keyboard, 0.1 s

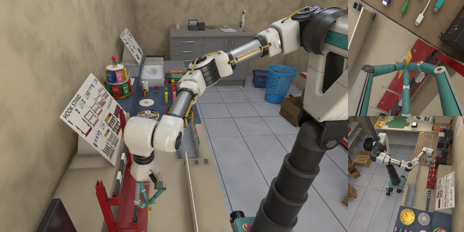R -87 614 409, -1 100 -1, -100 -1 -6, 0, tips 0 -7 199, 4 3 199, -5 4 199. Base. Camera 760, 0 55 83, 100 0 0

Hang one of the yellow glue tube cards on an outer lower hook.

> a1 z4
